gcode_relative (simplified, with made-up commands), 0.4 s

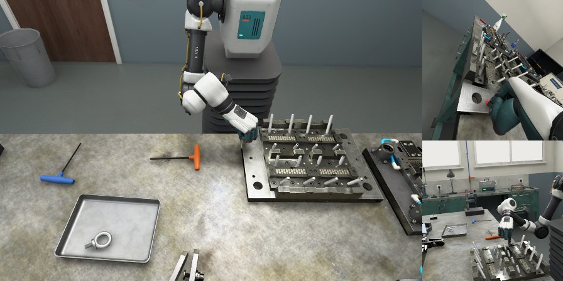R 445 -35 38, 8 14 -99, 42 89 16, 0, tips 21 44 80, 17 50 125, 6 44 75, -10 40 67, -22 39 60. Camera 1022 -208 686, -66 6 -75, 5 100 5

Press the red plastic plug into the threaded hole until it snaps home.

G91 G1 X2.6 Y3.7 Z37.5
M100 (index) -0.2 -2.1 -0.3
